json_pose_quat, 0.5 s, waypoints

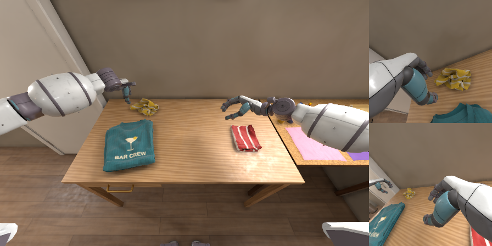R 631 -226 1037, -8 81 -58, 100 10 0, 50, tips 22 23 153, 30 93 155, 6 93 155. L 793 355 1014, 12 4 -99, -96 -24 -13, 57, tips 21 -19 153, 30 -97 155, 6 -97 155. Base. Head 0 49. Camera 105 0 1546, 66 0 -75, 0 -100 0
{"right": {"position": [0.631, -0.226, 1.037], "rotation": [0.340, -0.597, -0.658, -0.310], "gripper": 0.050, "thumb": [0.022, 0.023, 0.153], "index": [0.030, 0.093, 0.155], "middle": [0.006, 0.093, 0.155]}, "left": {"position": [0.793, 0.355, 1.014], "rotation": [0.053, -0.787, 0.614, -0.038], "gripper": 0.057, "thumb": [0.021, -0.019, 0.153], "index": [0.030, -0.097, 0.155], "middle": [0.006, -0.097, 0.155]}, "base": [0.000, 0.000, 0.000], "head": [0.001, 0.848]}

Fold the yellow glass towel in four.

{"right": {"middle": [0.006, 0.093, 0.154]}, "left": {"position": [0.907, 0.409, 0.907], "rotation": [0.026, -0.766, 0.642, -0.020], "gripper": 0.060, "thumb": [0.021, -0.017, 0.153], "middle": [0.006, -0.099, 0.155]}}
